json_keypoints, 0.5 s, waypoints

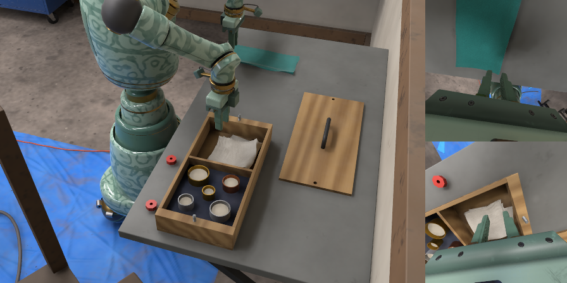R 196 -499 96, 0 0 -100, 65 76 0, 30. L 353 -56 74, 0 0 -100, -57 -82 0, 20. Base. Camera -61 -1474 952, 17 71 -68, 97 -24 -1
{"right": {"points": [196.5, -499.4, 215.6, 179.5, -518.2, 95.7, 212.4, -480.1, 95.6]}, "left": {"points": [353.9, -56.7, 194.3, 342.1, -72.5, 74.2, 364.9, -40.0, 74.3]}, "base": [0.0, 0.0, 0.000]}

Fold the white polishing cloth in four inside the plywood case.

{"right": {"points": [190.7, -499.9, 186.8, 182.6, -508.0, 66.9, 197.3, -491.0, 66.8]}, "left": {"points": [353.9, -56.8, 194.3, 342.1, -72.6, 74.3, 364.8, -40.2, 74.3]}}
